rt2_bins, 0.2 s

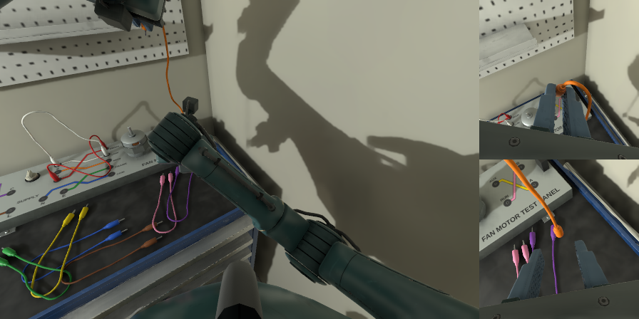R 494 116 1079, 64 9 -76, 14 -99 0, 40. L 541 169 1358, 84 14 -52, -3 -95 -32, 10. Base. Head 0 43. Camera 112 0 1427, 73 0 -68, 0 -100 0

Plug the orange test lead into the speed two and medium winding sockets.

0 139 129 121 128 129 127 163 128 128 128 128 128 128 254 128 128 128 128 128
